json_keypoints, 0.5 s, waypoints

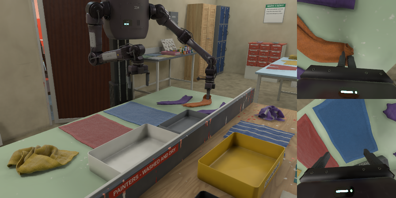R 367 -75 210, 0 0 -100, 0 100 0, 110. L 321 550 15, 7 -9 -99, -60 80 -11, 7. Base. Camera 1564 -671 562, -83 46 -31, 49 87 0
{"right": {"points": [367.7, -75.1, 330.4, 367.3, -140.2, 210.5, 367.4, -10.2, 210.3]}, "left": {"points": [312.5, 560.8, 134.2, 312.4, 561.2, 13.5, 328.6, 539.6, 16.4]}, "base": [0.0, 0.0, 0.000]}

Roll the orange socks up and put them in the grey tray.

{"right": {"points": [361.3, -70.9, 327.9, 379.3, -121.8, 209.6, 358.2, -24.1, 206.6]}, "left": {"points": [317.2, 548.8, 168.6, 317.5, 548.3, 48.0, 332.3, 528.6, 50.6]}, "base": [0.1, 0.0, 0.000]}
